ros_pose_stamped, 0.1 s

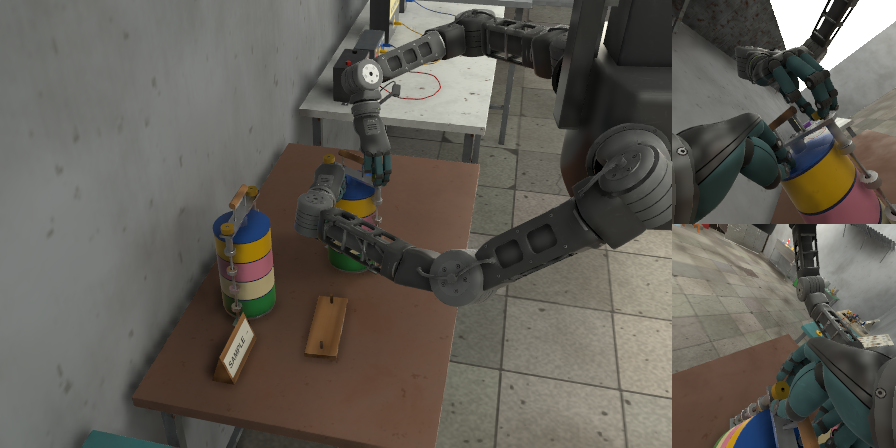R 450 -190 277, 1 0 -100, -28 96 0, 28, tips 15 26 124, 24 68 126, 6 68 126, -10 40 62. L 539 -188 237, -7 -68 -73, 7 73 -68, 0, tips 15 -46 120, 24 -49 125, 6 -51 126, -10 -41 63. Base. Camera 431 1193 1125, 7 -81 -58, -100 -8 -1
right_pose: {position: {x: 0.4496, y: -0.1900, z: 0.2771}, orientation: {x: -0.142, y: 0.990, z: 0.001, w: 0.003}}
right_gripper: {position: 0.0278}
right_thumb: {thumb_x: 0.0153, thumb_y: 0.0257, thumb_z: 0.1244}
right_index: {index_x: 0.0238, index_y: 0.0684, index_z: 0.1258}
right_middle: {middle_x: 0.0056, middle_y: 0.0684, middle_z: 0.1259}
right_ring: {ring_x: -0.0100, ring_y: 0.0404, ring_z: 0.0625}
left_pose: {position: {x: 0.5393, y: -0.1881, z: 0.2366}, orientation: {x: -0.046, y: -0.929, z: 0.366, w: 0.017}}
left_gripper: {position: 0.0000}
left_thumb: {thumb_x: 0.0148, thumb_y: -0.0459, thumb_z: 0.1201}
left_index: {index_x: 0.0242, index_y: -0.0489, index_z: 0.1253}
left_middle: {middle_x: 0.0061, middle_y: -0.0507, middle_z: 0.1257}
left_ring: {ring_x: -0.0102, ring_y: -0.0409, ring_z: 0.0626}
base: {forward: 0.0000, left: 0.0000, turn_left: 0.000}

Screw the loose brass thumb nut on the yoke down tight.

right_pose: {position: {x: 0.4482, y: -0.1893, z: 0.2770}, orientation: {x: -0.172, y: 0.985, z: 0.001, w: 0.003}}
right_gripper: {position: 0.0276}
right_thumb: {thumb_x: 0.0155, thumb_y: 0.0258, thumb_z: 0.1244}
right_index: {index_x: 0.0237, index_y: 0.0682, index_z: 0.1258}
right_middle: {middle_x: 0.0056, middle_y: 0.0682, middle_z: 0.1259}
right_ring: {ring_x: -0.0100, ring_y: 0.0406, ring_z: 0.0653}
left_pose: {position: {x: 0.5355, y: -0.1867, z: 0.2218}, orientation: {x: -0.045, y: -0.933, z: 0.358, w: 0.020}}
left_thumb: {thumb_x: 0.0152, thumb_y: -0.0417, thumb_z: 0.1220}
left_index: {index_x: 0.0230, index_y: -0.0448, index_z: 0.1236}
left_middle: {middle_x: 0.0055, middle_y: -0.0450, middle_z: 0.1237}
left_ring: {ring_x: -0.0102, ring_y: -0.0408, ring_z: 0.0620}
base: {forward: 0.0000, left: -0.0001, turn_left: 0.000}
